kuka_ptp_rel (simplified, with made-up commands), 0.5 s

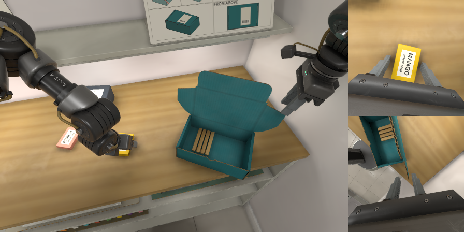R joints 121 15 -131 65 -65 47 -130, 646 -222 1090, -1 16 -99, 100 2 0, 31. L joints 103 25 -130 131 -69 -34 30, 466 251 875, 40 12 -91, 29 -96 0, 80. Torso joints 726. Base. Camera 226 -60 1471, 57 24 -79, 37 -93 -2

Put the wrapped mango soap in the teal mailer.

R: PTP_REL {A1 0.09, A2 0.10, A3 0.09, A4 0.20, A5 -0.03, A6 -0.09, A7 0.08}
L: PTP_REL {A1 -0.01, A2 -0.09, A3 -0.04, A4 0.09, A5 -0.07, A6 -0.04, A7 0.13}
L: GRIP(52.7)
